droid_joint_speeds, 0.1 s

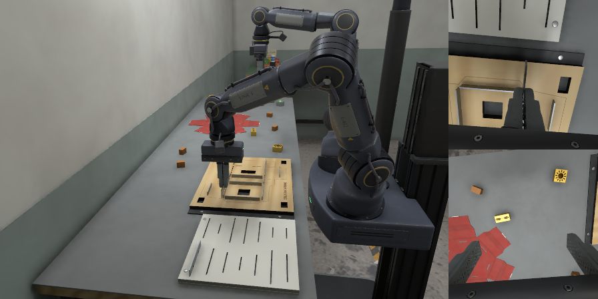R joints -14 1 -19 79 -20 97 -8, 373 -361 276, 0 0 -100, 0 100 0, 110. L joints 20 24 32 103 -36 65 -61, 438 214 64, 0 0 -100, 100 1 0, 1. Torso joints 457. Base. Camera 282 1065 512, 16 -91 -37, -99 -17 -3

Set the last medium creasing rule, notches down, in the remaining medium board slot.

[0.00, 0.00, 0.00, 0.00, 0.00, 0.00, 0.00, 0.00, -0.63, 0.31, 0.02, -0.10, -0.09, 0.08, 0.69, 1.00, 0.000, 0.000, 0.000, 0.00]
